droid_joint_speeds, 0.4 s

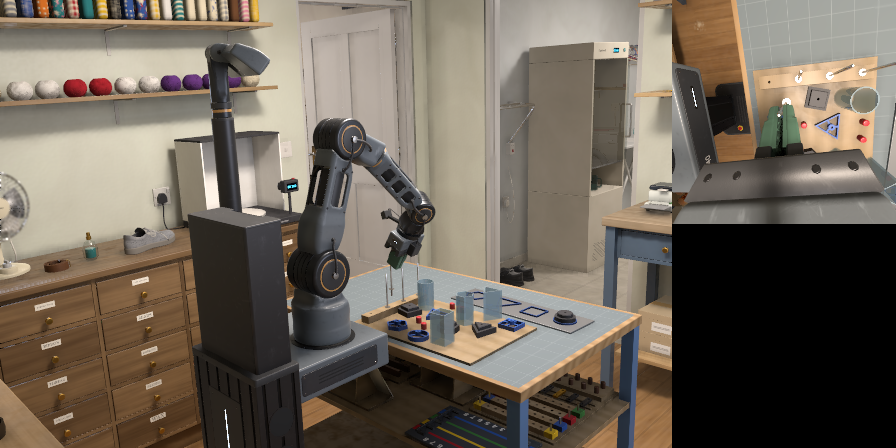R joints 1 10 125 36 55 60, 406 81 187, -4 48 -88, 100 8 0, 3. Torso joints 555. Base. Camera -852 -1131 695, 64 74 -22, 75 -66 -6

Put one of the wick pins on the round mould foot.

[0.32, 0.07, -0.21, 0.05, -0.05, 0.39, 1.00, 0.000, 0.000, 0.000, 0.000]
